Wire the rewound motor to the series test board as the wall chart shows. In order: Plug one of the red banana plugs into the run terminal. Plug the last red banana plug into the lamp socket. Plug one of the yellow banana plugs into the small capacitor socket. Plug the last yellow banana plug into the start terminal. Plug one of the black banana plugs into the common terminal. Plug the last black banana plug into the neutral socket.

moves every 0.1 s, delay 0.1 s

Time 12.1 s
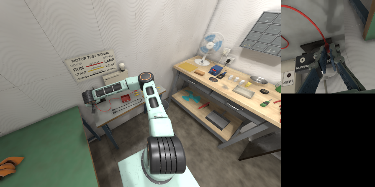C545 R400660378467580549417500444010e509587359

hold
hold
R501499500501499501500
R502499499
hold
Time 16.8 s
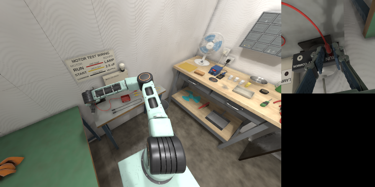C545 R398661380466579551417500444024e508587359

R509483498
R516473503500504500500
R521468512499509500500e513484500
R523470519499515499500
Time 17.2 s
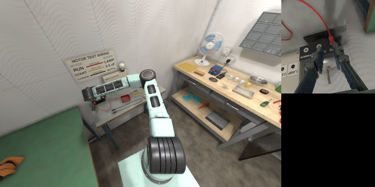C545 R403652381468579552415500447024e511583360

R523475521499522499500
R521482520499527499500
R521487520500528500500e483494497
R523490520500527500500e485499498
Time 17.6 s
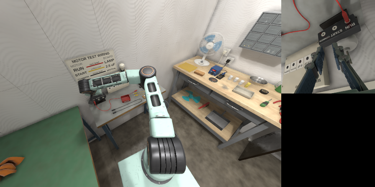C545 R413643390488580559402500479024e510577359

R525493518499527499500e486500498
R525497518500527499500
R526501517500528500500
R528504516500528500500
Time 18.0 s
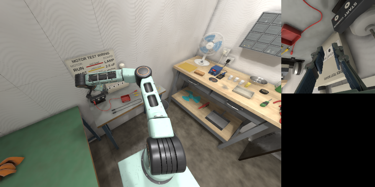C545 R424640399513580558402501521024e504576358

R527507514499526500500e487493496
R527509513500526500500e486489495
R527510512500527500500e485489494
R526512511499527500500e486496495
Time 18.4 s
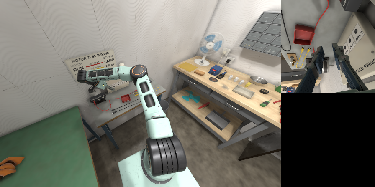C545 R436643405535581548419501558024e499574356

R526513511500527501500e485501497
R524515510500525501500e488506498
R524515509500524500500e490511498
R522517508500520500500e492509498
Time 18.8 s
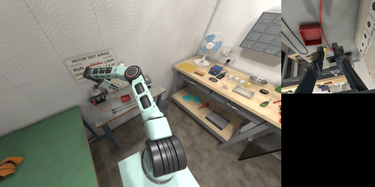C545 R447649410550581530448500586024e493574355

R523520508500516500500e496509500
R520519507500510501500e504509503
R515518505500505501500e508510504
R509513503
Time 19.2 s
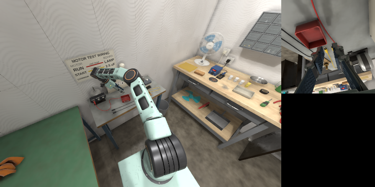C545 R457657413555582518468500595024e491579355

R503506502
hold
R500499500
hold
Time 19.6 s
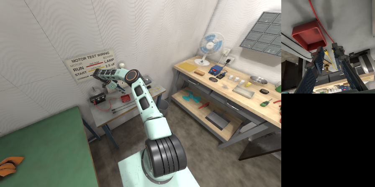C545 R458659413555582518468500595024e492580356

hold
R509494505500497499500
R518488511500493499500
R526483515501488499500
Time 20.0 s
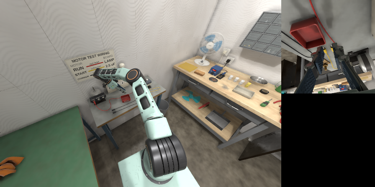C545 R461657415555581520465500594024e494579356

R529483517501483499500e541476504
R531489520500481499500e545480502
R531499521500481499500e541487501
R526508519500484499500
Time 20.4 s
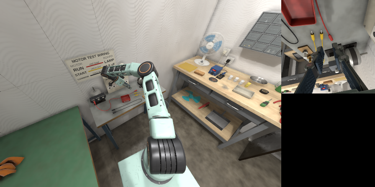C545 R473652423549580534443500582024e510570357

R520514515500488499500
R513516510500493500500
R507515506
R503509503
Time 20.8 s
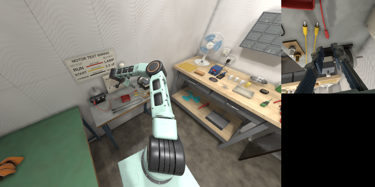C545 R482658428544580541430501572024e521569357

hold
R500500500
hold
R500502501
R502509504501502500500
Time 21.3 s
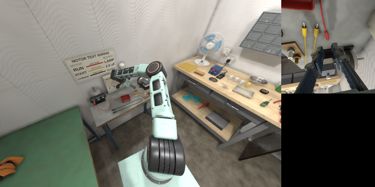C545 R482659429544580541431501572024e521570358

R503518507501504500500e494517504
R504524508500504500500e494521504
R504525507e495518503
R504521505500501500500e497515502
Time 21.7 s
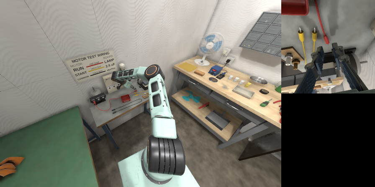C545 R483666431545580540434500575024e519576359

R503516503
R502510502
R501504501
hold
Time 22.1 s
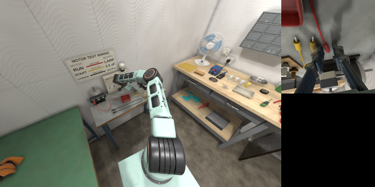C545 R484673433546580539435500576024e518581360

hold
R501503500500500500490
R501503500500500500490
R500503501500500500490
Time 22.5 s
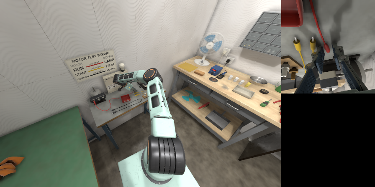C545 R485673433546580539435500576020e518581360

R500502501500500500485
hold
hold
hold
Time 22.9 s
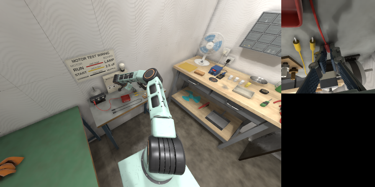C545 R484673433546579540435500576010e518581360

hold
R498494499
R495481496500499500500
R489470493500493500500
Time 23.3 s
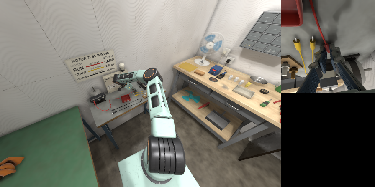C546 R484672433546579540434500576010e518580359

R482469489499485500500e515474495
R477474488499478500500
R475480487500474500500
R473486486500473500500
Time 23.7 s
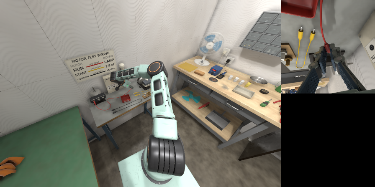C545 R476660428534580550417500556011e523569357

R471490486499473500500e518486494
R471493486499473500500
R471495486499473500500
R469496486500472501500
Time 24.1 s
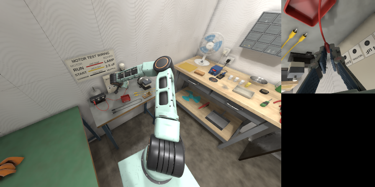C545 R463656422511580559402501517010e530562355

R470499487500472501500e514498497
R469501487499472500500e514501498
R469502488499473500500e509502499
R469503489500474500500e505503500
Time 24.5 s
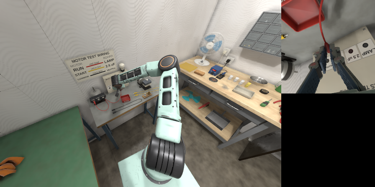C545 R449655416486581558403501475010e535560353

R470505492500477500500e502506502
R470505496499482501500
R470504501500489501500
R475504505500494500500
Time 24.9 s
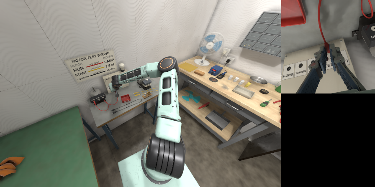C545 R436657413468581550415500447010e535562354

R482502509
R490500508
R497500504
hold
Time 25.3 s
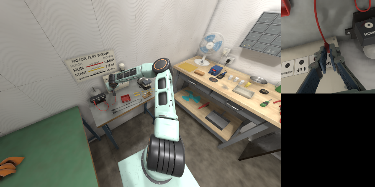C545 R429658416467581549417500444010e529565356

hold
R500500500
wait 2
R499500501499500499500
R498500502497501498500
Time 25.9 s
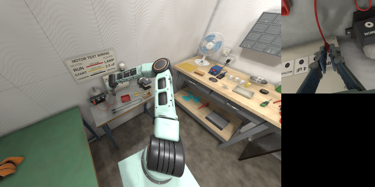C545 R429658416467581549417500444010e528565356

R496500502496501498500
R495500503
R496500504
R498500505
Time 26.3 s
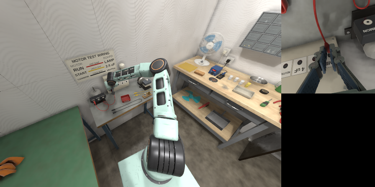C545 R427658417469583546417499445010e525565356

R498500505
R497500505
R496500504
R497500504
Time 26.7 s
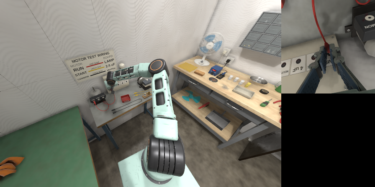C545 R426658420469583546417499445010e524566357

R496499505
R496499506
R495499507
R495499507
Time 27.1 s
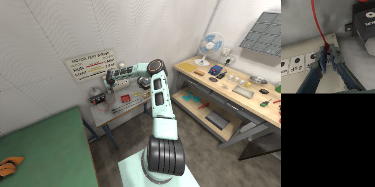C545 R425658421470584545417499445010e522567357

R495499508
R494499509
R493499510
R492500512
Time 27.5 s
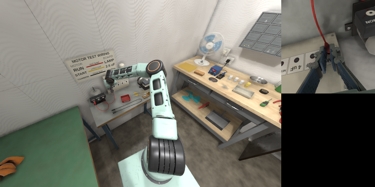C545 R424658423470584544417499445010e521568358

R492500511e496508502
R499501501501500500500e501500500
R500500500502500501500e503495499
Re502496499
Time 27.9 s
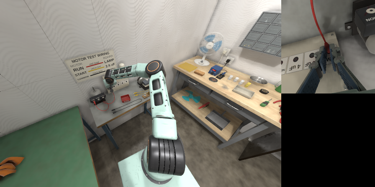C546 R424658422471585545416500445010e520568357

R499500501
hold
hold
R500500500501499501500
R500500499
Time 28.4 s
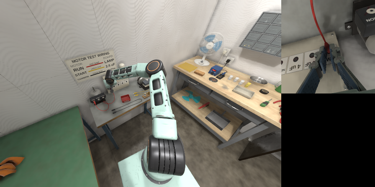C545 R424658423470584545417500445010e520568357

hold
R500499498
hold
hold
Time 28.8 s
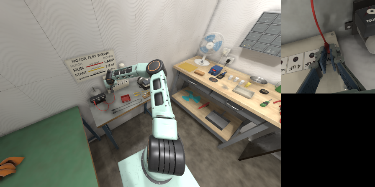C545 R425658422469583546417500445010e521567357

R500499500
hold
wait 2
R500500499500500500514
hold
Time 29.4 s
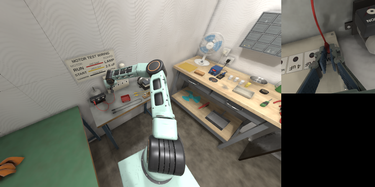C545 R425658422469583546417500444010e521567357

hold
hold
R504496498
R512488492
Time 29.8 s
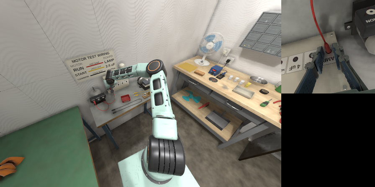C545 R425658422469584546417500444024e521567357

R523479489500498500500
R536476493500491499500e542484490
R544478499499484499500e553494489
R546483504498477499500e555508490
